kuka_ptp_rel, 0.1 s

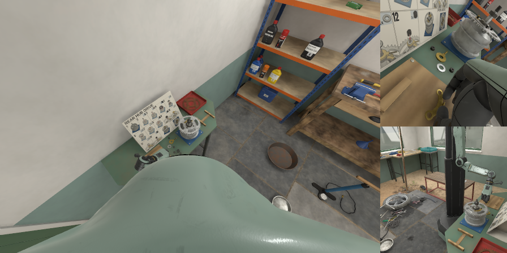R joints -45 -2 83 -37 -82 94, 433 183 15, 0 0 -100, 73 -69 0, 7, tips 22 38 129, 24 75 131, 8 52 90, -14 48 80. Torso joints 827. Base. Head -3 58. Camera 99 -4 992, 53 -3 -85, -5 -100 0

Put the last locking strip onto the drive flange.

GRIP(0.0)
SET_thumb({thumb_x 0.0, thumb_y 1.5, thumb_z 0.0})
SET_index({index_x 0.5, index_y -1.7, index_z 0.0})
